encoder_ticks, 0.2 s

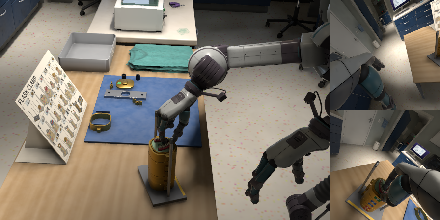R joints 100 20 -67 108 43 -86 53, 723 140 199, 9 3 -100, 91 41 10, 5, tips 22 40 153, 24 78 155, 9 54 81. L joints 83 111 -37 136 81 -73 58, 476 491 322, 1 0 -100, -92 -39 -1, 119, tips 22 14 152, 30 -130 154, 6 -130 154. Torso joints 433. Base. Camera 792 1243 1019, -4 -84 -54, -100 2 4
3189,2273,1285,3274,2541,1070,2648,5,22,40,153,24,78,155,9,54,81,2991,3309,1622,3592,2973,1217,2704,119,22,14,152,30,-130,154,6,-130,154,433,0,0,2048

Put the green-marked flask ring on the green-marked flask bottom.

3208,2262,1298,3253,2583,1046,2637,5,22,40,153,24,77,155,9,54,88,2990,3309,1620,3592,2973,1218,2704,119,22,14,152,30,-130,154,6,-130,154,434,0,0,2048
